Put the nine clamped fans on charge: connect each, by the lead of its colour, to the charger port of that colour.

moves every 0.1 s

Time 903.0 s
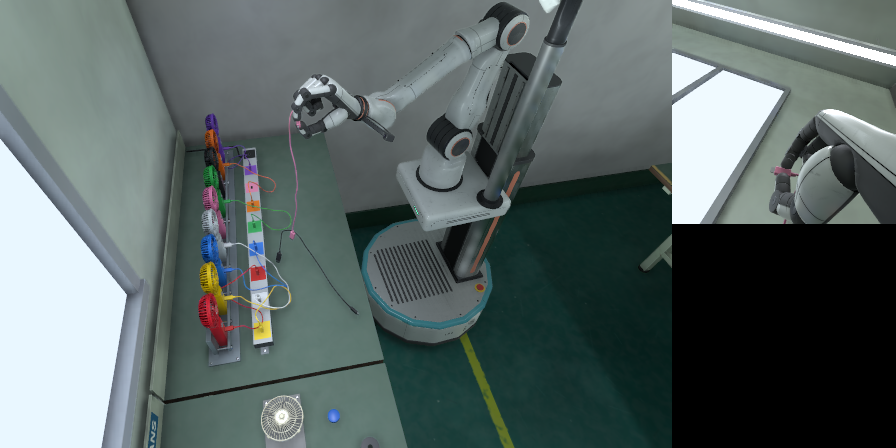C550 R475644445417517446482402496000t525553654i526580656m509564589r485561579l469560572e617628530

R483482527485511497500
R483488531486512496500
R484493534486512495500
R485497536486512495500
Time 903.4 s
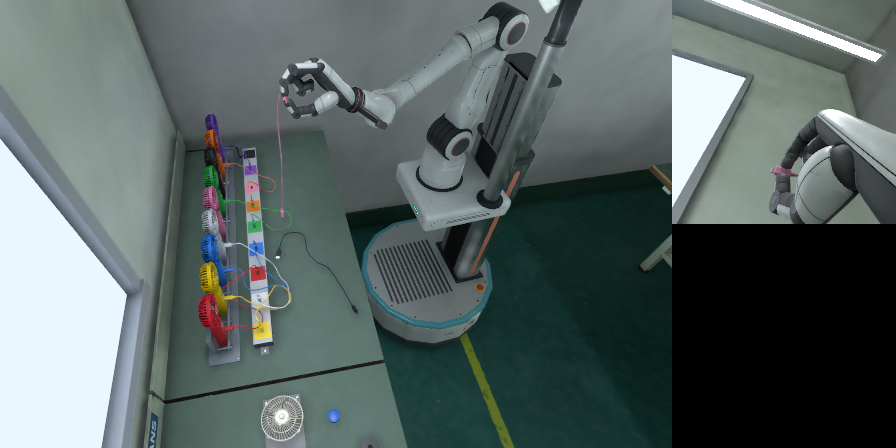C550 R469638457411513455477404517000t525553654i526580656m509564589r485561579l469560572e616628530

R485501537487513494500
R486504537487513493500
R488506537487513494500
R489507537488513494500
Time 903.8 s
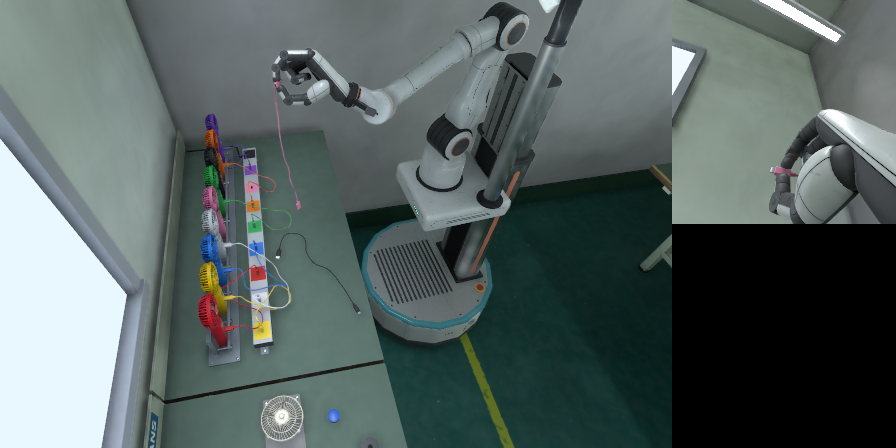C550 R462639475406514471474414544000t525553654i526580656m509564589r485561579l469560572e616628530

R490508538487513493500
R492509538487513493500
R495511537487512493500
R496512537487512493500
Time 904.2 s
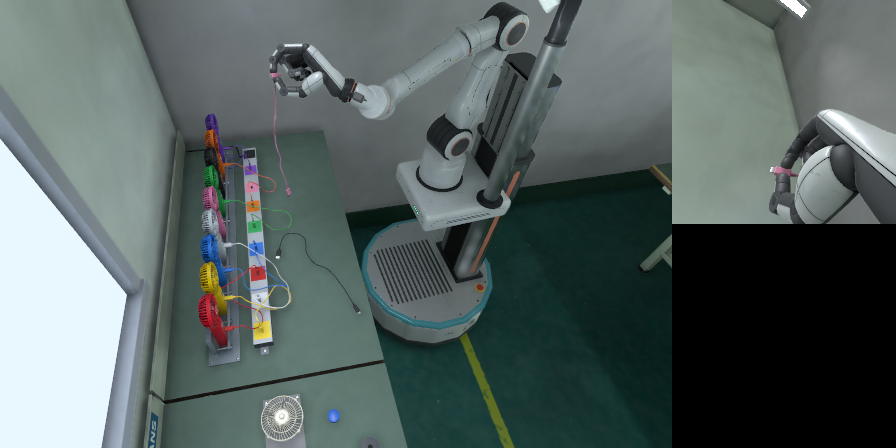C550 R458644492403520484474428564000t525553654i526580656m509564589r485561579l469560572e617628530

R497513537487513493500
R498515535488513492500
R500517533487512492500
R502520529487511492500
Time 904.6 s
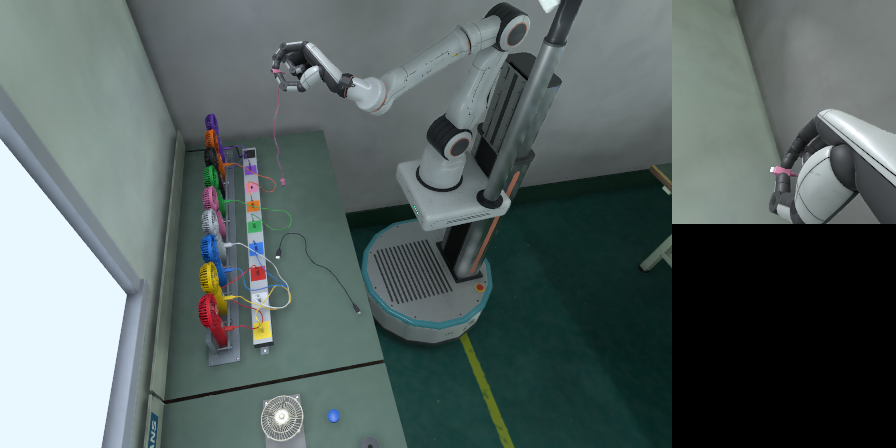C550 R457651508404529495480445581000t525553654i526580656m509564589r485561579l469560572e617628529

R505525524487510491500
R507530515487509490500
R508534504487507489500
R504535495486505488500
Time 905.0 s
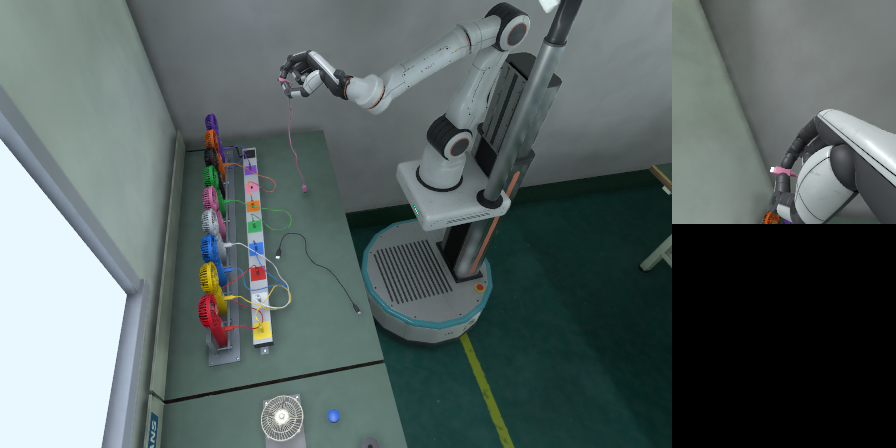C550 R461665515409541500484465592000t525553654i526580656m509564589r485561579l469560572e617628529

R497534490486505487500
R489532487487506487500
R483530486487506488500
R479530484486506488500
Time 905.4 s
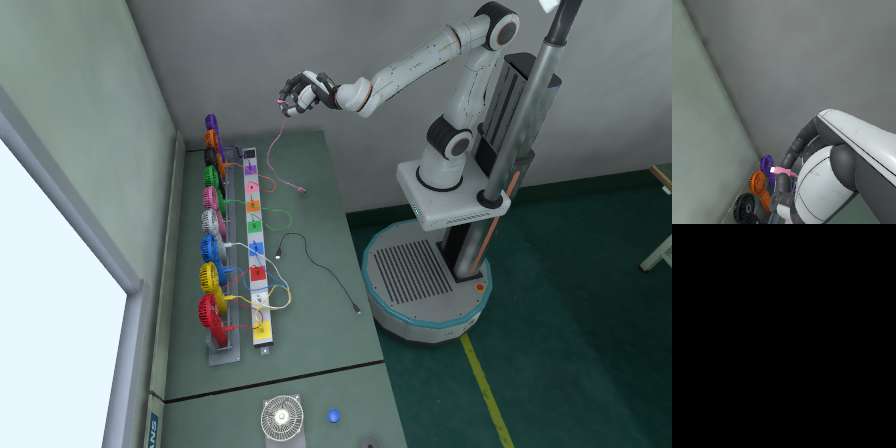C550 R458680509418557497488488599000t525553654i526580656m509564589r485561579l469560572e606626525

R476532482487506488500
R474534480488506488500
R473536479490505489500
R472537479493503491500
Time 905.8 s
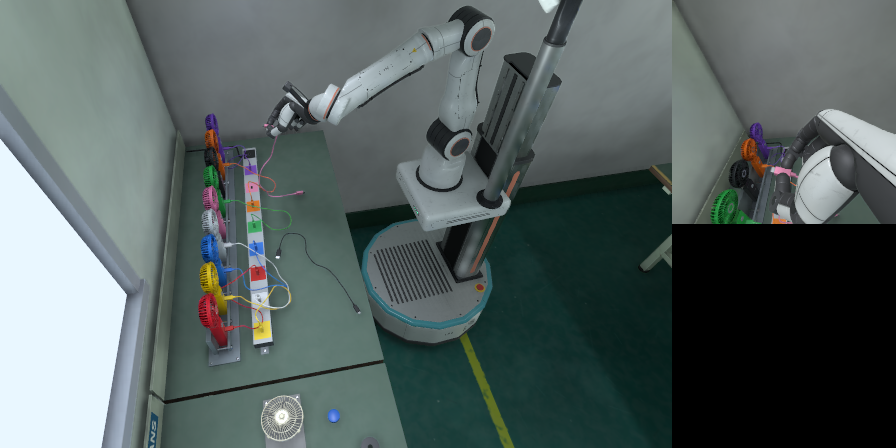C550 R448694501427568493496506600000t525553654i526580656m509564589r485561579l469560572e587625515

R472538479496501492500
R473538479499499494500
R474538479501498495500
R475539479502498496500
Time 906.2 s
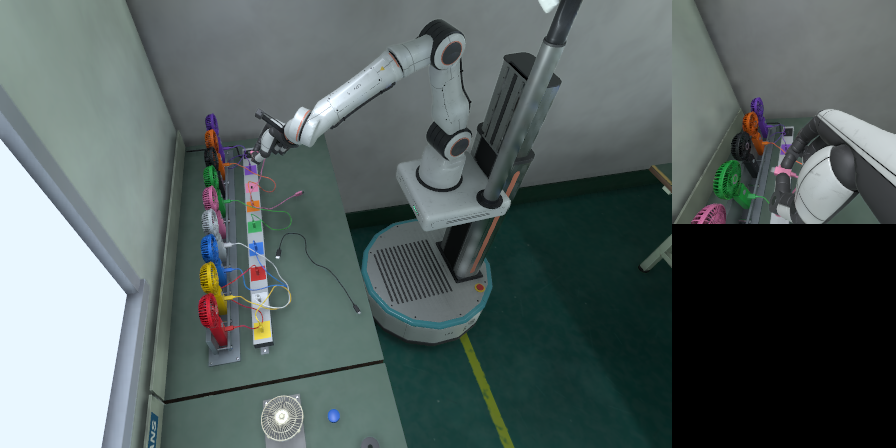C550 R436711491436576492499510599000t525553654i526580656m509564589r485561579l469560572e567630505

R476540480502498496500
R477541481502498496500
R478542481502498497500
R481542482502498498500
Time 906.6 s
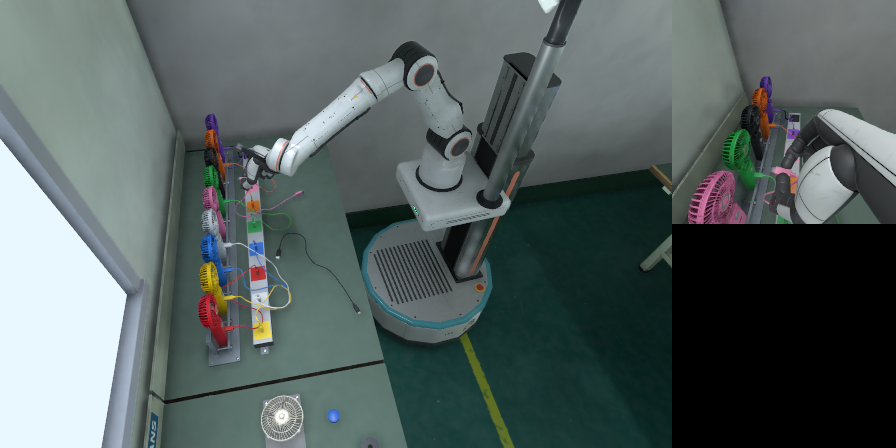C550 R426731482442581493498507600000t525553654i526580656m509564589r485561579l469560572e550640496

R482544484502498497500
R483546486502498497500
R485547488502498497500
R488544491501499498500
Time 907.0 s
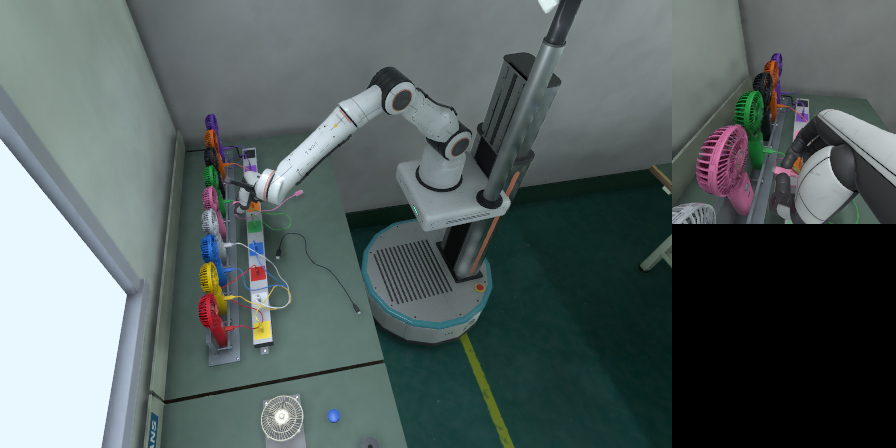C550 R417754474448585495497503600000t525553654i526580656m509564589r485561579l469560572e537653488

R491539494501499499500
R493531496501499499500
R495524497501499499500
R498514499
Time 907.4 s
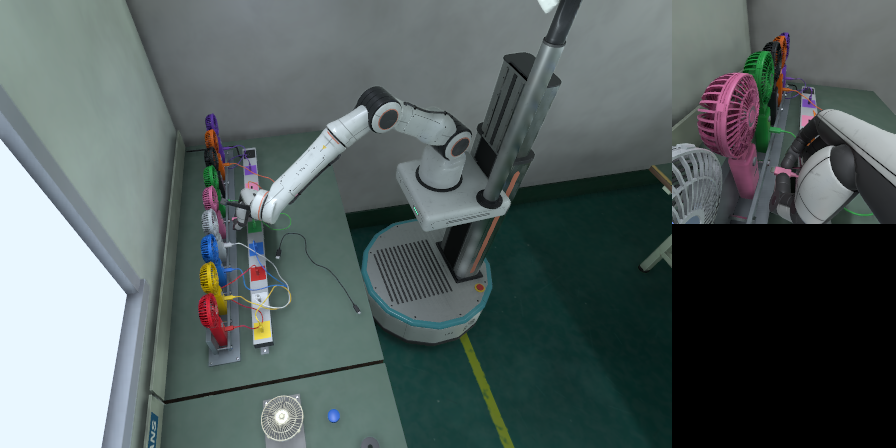C550 R414768472450587497497502600000t525553654i526580656m509564589r485561579l469560572e530664484

R500505500
hold
hold
R498500500500500500500t501517492i503483491
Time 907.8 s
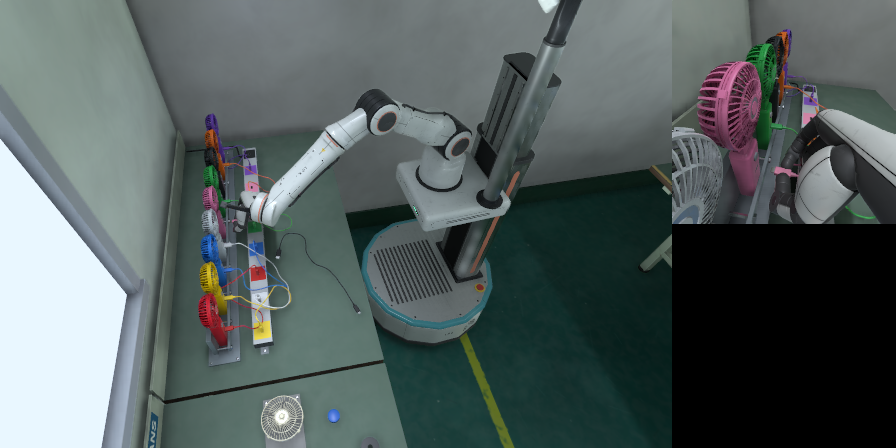C550 R414771471451587497496501600000t525553654i526580656m509564589r485561579l469560572e529665483

R494499499500501499500t502518491i504482490
R492499498
R492498498500501499500
R493498499
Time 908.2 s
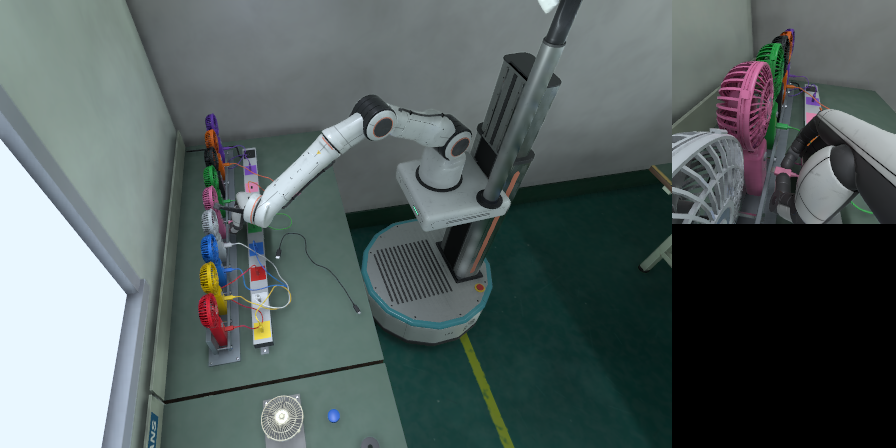C550 R410771470453588498497501600000t525553654i526580656m509564589r485561579l469560572e527668482

R495498500
hold
R499498500
hold
